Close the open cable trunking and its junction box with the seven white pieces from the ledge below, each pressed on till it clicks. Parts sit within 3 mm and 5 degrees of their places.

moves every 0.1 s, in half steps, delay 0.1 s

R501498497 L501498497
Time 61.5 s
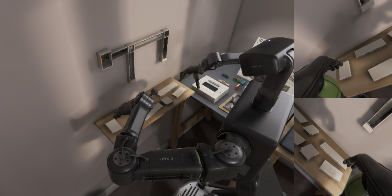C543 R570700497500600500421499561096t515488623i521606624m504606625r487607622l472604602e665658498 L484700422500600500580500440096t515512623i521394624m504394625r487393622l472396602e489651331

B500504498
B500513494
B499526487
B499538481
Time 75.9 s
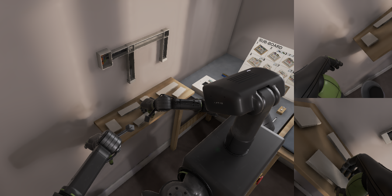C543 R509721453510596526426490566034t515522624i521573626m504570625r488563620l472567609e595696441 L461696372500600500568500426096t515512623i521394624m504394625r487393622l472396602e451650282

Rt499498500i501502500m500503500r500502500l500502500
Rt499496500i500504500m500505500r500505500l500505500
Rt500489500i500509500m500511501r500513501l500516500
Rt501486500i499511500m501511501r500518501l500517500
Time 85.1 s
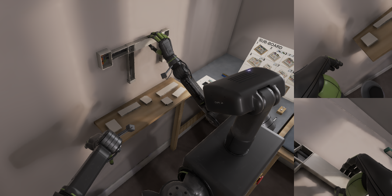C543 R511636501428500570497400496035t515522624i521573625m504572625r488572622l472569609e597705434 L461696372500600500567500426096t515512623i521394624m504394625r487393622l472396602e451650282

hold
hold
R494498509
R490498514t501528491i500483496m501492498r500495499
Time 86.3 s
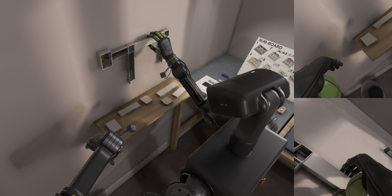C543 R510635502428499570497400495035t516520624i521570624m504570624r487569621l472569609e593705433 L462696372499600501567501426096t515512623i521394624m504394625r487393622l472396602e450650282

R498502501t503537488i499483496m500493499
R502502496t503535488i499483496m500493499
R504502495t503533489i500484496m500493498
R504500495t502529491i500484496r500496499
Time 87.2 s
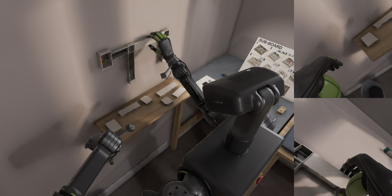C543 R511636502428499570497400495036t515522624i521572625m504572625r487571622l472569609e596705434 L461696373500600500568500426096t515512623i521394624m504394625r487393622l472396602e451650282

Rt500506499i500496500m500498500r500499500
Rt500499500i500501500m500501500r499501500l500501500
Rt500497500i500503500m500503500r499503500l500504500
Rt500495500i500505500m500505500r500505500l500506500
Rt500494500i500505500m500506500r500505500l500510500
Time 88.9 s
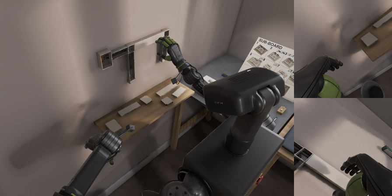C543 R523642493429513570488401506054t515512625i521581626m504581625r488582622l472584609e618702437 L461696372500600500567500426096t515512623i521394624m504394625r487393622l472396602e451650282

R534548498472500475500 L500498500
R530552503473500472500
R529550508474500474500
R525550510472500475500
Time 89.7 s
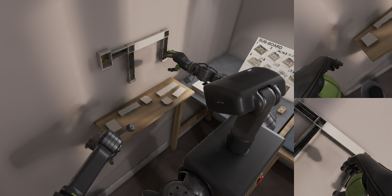C543 R535667496444563554454422543054t515512625i521581626m504581625r488582622l472584609e645677443 L461696373500600500568500426096t515512623i521394624m504394625r487393622l472396602e450650282

R515554517474500476500
R512554519472500475500
R510554520474500474500
R509556518474500474500
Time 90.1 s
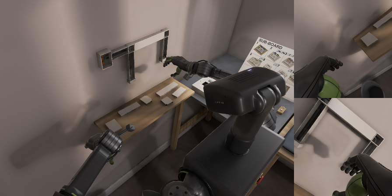C543 R539680499457581539442442557054t515512625i521581626m504581625r488582622l472584609e646670444 L461696373500600500568500426096t515512623i521394624m504394625r487393622l472396602e451650282

R507556519474500476500
R506556520474500476500
R504556521474500474500
R501556521474500474500
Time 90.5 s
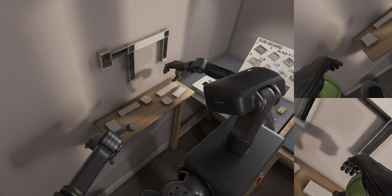C543 R541693503473594521434466567054t515512625i521581626m504581625r488582622l472584609e640670447 L461696373500600500567500426096t515512623i521394624m504394625r487393622l472396602e451650282

R500556519475500475500
R500556519477500479500
R497556518481502481500
R497552514486502485500
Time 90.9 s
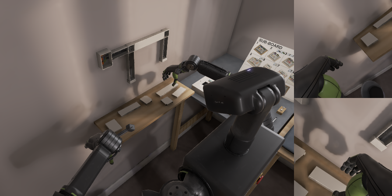C543 R541706507490599502430491571054t515512625i521581626m504581625r488582622l472584609e630672451 L461696373500600500568500426096t515512623i521394624m504394625r487393622l472396602e451650282

R496544509492500491500
R498530508497500495500
R498518504499500498500
R500508500
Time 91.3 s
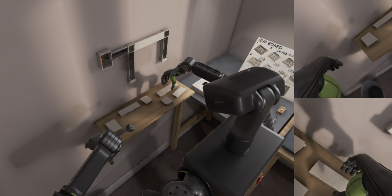C543 R541715509496600496430500571054t515512625i521581626m504581625r488582622l472584609e623675452 L461696373500600500568500426096t515512623i521394624m504394625r487393622l472396602e451650282

hold
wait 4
R499496498
hold
hold
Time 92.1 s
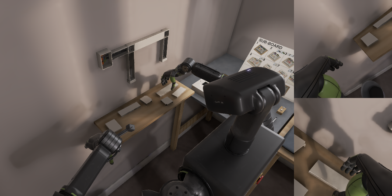C543 R540716510496600496430500571054t515512625i521581626m504581625r488582622l472584609e622675451 L461696373500600500568500426096t515512623i521394624m504394625r487393622l472396602e451650282

hold
R500502500
R498508501
R498516501
R499520503
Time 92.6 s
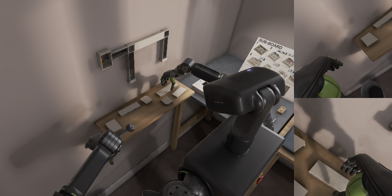C543 R540718510496600496430500571054t515512625i521581626m504581625r488582622l472584609e622676451 L461696373500600500568500426096t515512623i521394624m504394625r487393622l472396602e451650282

R501518502
R500512500
R501508497
R501504497
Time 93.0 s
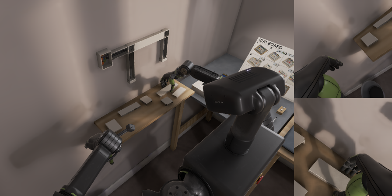C543 R540721511496600496430500571054t515512625i521581626m504581625r488582622l472584609e621677451 L461696373500600500567500426096t515512623i521394624m504394625r487393622l472396602e451650282

hold
Rt500507500i500494500m500494500r500494500l501495500
Rt500512500i500488500m500488500r500488500l501489500
Rt500511500i500489500m500488500r500489500l500489500
Rt500506499i500497499m500499500r500495500l500494500
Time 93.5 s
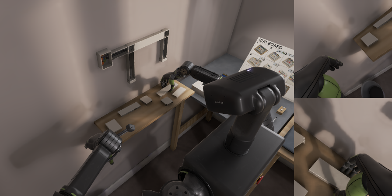C543 R540722510496600497430500571043t515518625i521575626m504577625r488576622l473579610e621678451 L461696373500600500568500426096t515512623i521394624m504394625r487393622l472396602e451650282

Rt502522494i500490497m500498499r500497499l500498500
Rt504538486i499482495m500494498r500495499
Rt504543482i499477493m501490497r500493498
R502496499i499475493
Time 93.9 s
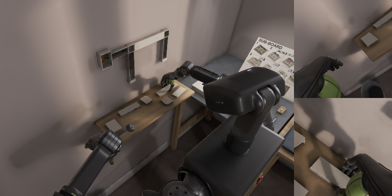C543 R540722510496600496430500571036t516523624i521574625m504573625r487572622l473573609e621678451 L461696373500600500568500426096t515512623i521394624m504394625r487393622l472396602e451650282

R502488499t503542482i500472492m501487497r501493498l500497500e500490504
R502474499t502540483i500474492m500488497
R502460499t501536486i499476493m500489497r501494499
R501460497t500532489i499481495m500491498r500495499
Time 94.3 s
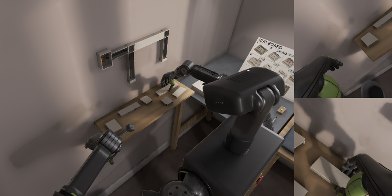C543 R540720511496600496430500571035t517523624i521573626m504573625r488571622l472570609e621676452 L461696373500600500568500426096t515512623i521394624m504394625r487393622l472396602e451650282

R501468497t499528491i500483496m500493498r500496499
R501480497t499525492i500484496
Rt499523493i500485496m501494498
Rt499521494i500485497r501496499
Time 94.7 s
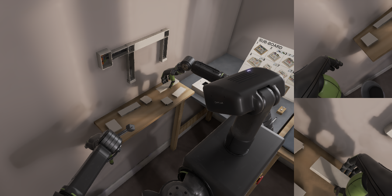C543 R540714510496600496430500571035t516523624i521573626m504573625r487572622l472570609e621674452 L461696373500600500567500426096t515512623i521394624m504394625r487393622l472396602e451650282

Rt499523494
R501496497t500528491i499483496m500493498
R501486494t500530491
R501472490504498500500
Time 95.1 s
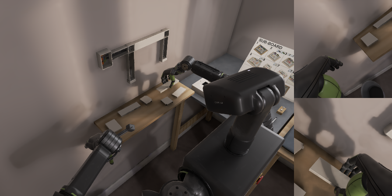C543 R540713510496600496430500571036t515522624i521572625m504572625r488572622l472570609e621674452 L461696373500600500568500426096t515512623i521394624m504394625r487393622l472396602e451650282

R501458483512494500500t501531490i500482495
R501450476516488499500t502531490
R499448472523484500500t502530490
R494452471528480499500i499483496
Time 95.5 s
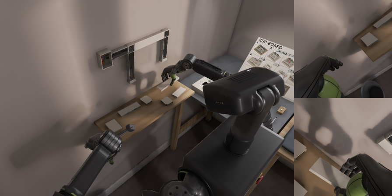C543 R540706507497600503427495568035t515522624i521572625m504573625r488572622l472570609e625672452 L461696373500600500567500426096t515512623i521394624m504394625r487393622l472396602e451650282

R490458469528478499500
R490462469529478498500
R489464467531478500500
R486464466531478500500
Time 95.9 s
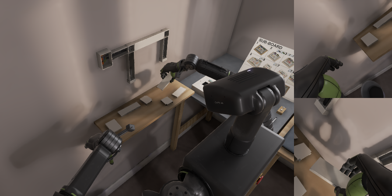C543 R538697502496597524417483553035t515522624i521573626m504573625r488572622l472570609e629670451 L461696373500600500568500426096t515512623i521394624m504394625r487393622l472396602e451650282

R483466466531478500500t502529491r500496499
R483468466531478500500
R483468466529478498500
R482468467529478498500t501528492i500483496
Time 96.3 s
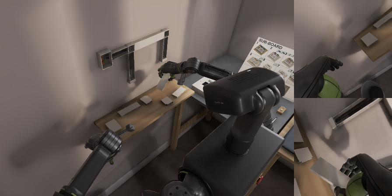C543 R534689496491589545410474534035t515522624i521573626m504573625r488572622l472570609e633669451 L461696373500600500568500426096t515512623i521394624m504394625r487393622l472396602e451650282

R479470466531478500500t501527492
R479472466531478500500i500484496
R479474466531478500500
R479474466531478500500
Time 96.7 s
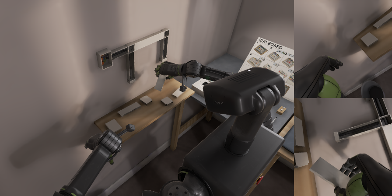C543 R529683490484577562405470512036t515522624i521573626m504573625r488572622l472570609e633669450 L461696373500600500568500426096t515512623i521394624m504394625r487393622l472396602e451650282

R477474467528476499500
R475476468529476498500e497494502
R475476471531478500500e497498502
R475476471531478500500e492500503
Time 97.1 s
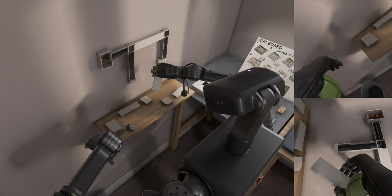C543 R523677484473562574405472489036t515522624i521573626m504573625r488572622l472570609e633669451 L461696373500600500568500426096t515512623i521394624m504394625r487393622l472396602e451650282

R473478472531478500500e492502503
R470476471531478500500e486498504
R471478473531478500500
R471480476531478500500
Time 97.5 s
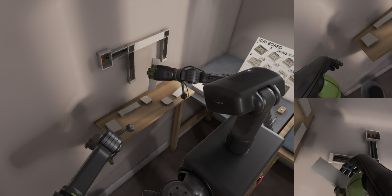C543 R516672478461544581408478468036t515522624i521573626m504573625r488572622l472570609e631669451 L461696373500600500567500426096t515512623i521394624m504394625r487393622l472396602e451650282

R467480478529478501500
R467480481531478500500
R466480483531478500500
R465482489531478500500
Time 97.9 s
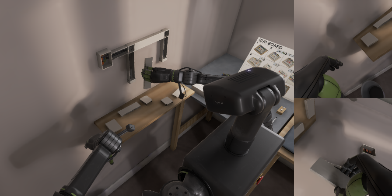C543 R508667474448526581415488449036t515522624i521573626m504573625r488572622l472570609e628668452 L461696373500600500568500426096t515512623i521394624m504394625r487393622l472396602e451650282

R459484495528478499500
R459486502526480500500
R459488509521486499500
R464492513513490499500
